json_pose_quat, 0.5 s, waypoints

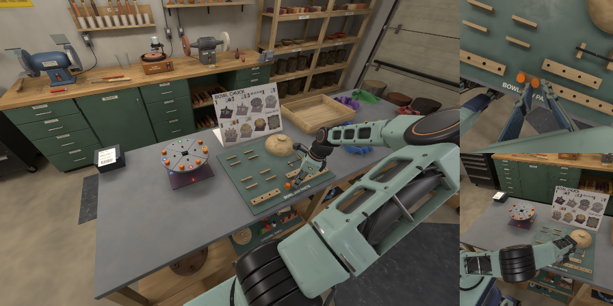R 341 -406 44, 14 9 -99, 59 -81 1, 21. Base. Camera -5 99 717, 66 -31 -68, -43 -90 0
{"arm": {"position": [0.341, -0.406, 0.044], "rotation": [0.023, -0.948, -0.308, -0.079], "gripper": 0.021}, "base": [0.000, 0.000, 0.000]}

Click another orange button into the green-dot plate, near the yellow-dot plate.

{"arm": {"position": [0.348, -0.398, 0.074], "gripper": 0.010}}
